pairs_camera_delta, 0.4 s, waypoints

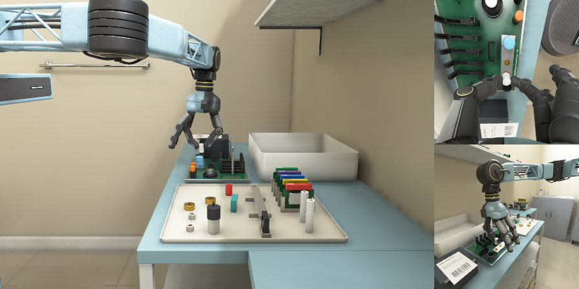R -53 -5 1209, -6 98 19, -100 -6 -1, 12, tips 0 -19 175, 30 95 176, 0 16 177, -30 94 176. Camera 321, 0 -98 -20

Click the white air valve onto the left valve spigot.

position x=-2 y=+11 z=+10 rotation rx=+0.0 ry=-0.5 rz=-0.1 grip=-12 thumb thumb_x=+0 thumb_y=+11 thumb_z=-5 index index_x=+0 index_y=+1 index_z=+0 middle middle_x=+0 middle_y=-19 middle_z=-8 ring ring_x=+0 ring_y=+0 ring_z=+0
